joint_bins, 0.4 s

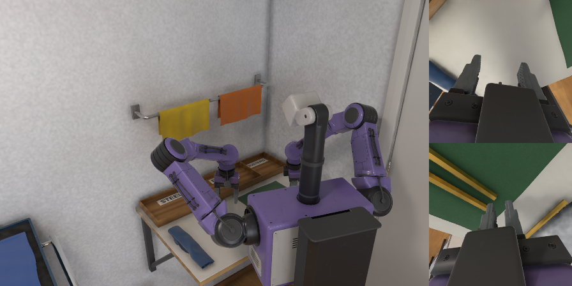R joints 144 12 20 108 -31 -48 -15, 506 -193 62, 13 -10 -99, 93 -33 16, 18. L joints 140 32 43 115 -35 -74 52, 442 140 111, 1 0 -100, -42 -91 -1, 65. Torso joints 678. Base. Camera -752 485 1001, 87 -22 -45, -26 -97 -3

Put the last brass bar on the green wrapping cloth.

127 121 112 118 141 124 161 49 128 128 128 128 128 128 128 175 128 128 128 128
